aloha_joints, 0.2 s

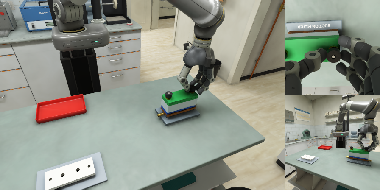R joints -28 53 15 64 -34 76 -64, 626 411 134, 0 0 -100, 7 100 0, 23, tips 0 -22 176, 30 18 178, 0 24 179, -30 19 178. Torso joints 838. Base. Camera 1121 -7 545, -74 30 -60, 36 93 2
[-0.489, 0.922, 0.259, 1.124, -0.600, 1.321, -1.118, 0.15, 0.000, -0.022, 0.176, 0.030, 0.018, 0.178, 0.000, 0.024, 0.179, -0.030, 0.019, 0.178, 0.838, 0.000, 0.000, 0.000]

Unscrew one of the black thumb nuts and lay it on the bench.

[-0.446, 0.934, 0.339, 1.121, -0.674, 1.334, -1.534, 0.05, 0.000, -0.021, 0.175, 0.030, 0.019, 0.178, 0.000, 0.018, 0.178, -0.030, 0.020, 0.178, 0.838, 0.000, 0.000, 0.000]
